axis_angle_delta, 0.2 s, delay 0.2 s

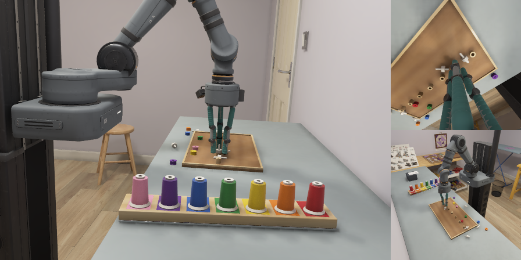R 454 165 37, 1 0 -100, 1 -100 0, 24. Base. Camera 431 -924 335, -5 97 -22, 100 6 5

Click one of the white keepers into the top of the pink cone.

position: 0.0 0.0 0.0; rotation: 0.06 -0.87 -0.48 0.1; gripper: 0.0
base: 0.0 0.0 0.0
